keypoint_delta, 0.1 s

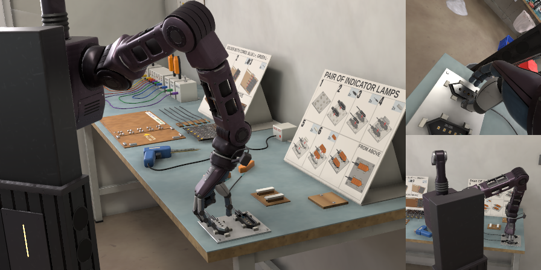R -7 576 1388, 23 97 4, -95 23 -21, 38, tips 13 15 104, 20 65 105, 5 65 105, -9 34 54, -18 33 49. Base. Camera 615, -2 26 96, 100 7 0

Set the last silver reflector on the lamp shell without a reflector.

R500472519509497495498501496t500496500i500502500m500501500r500500502l500500502 B500500500
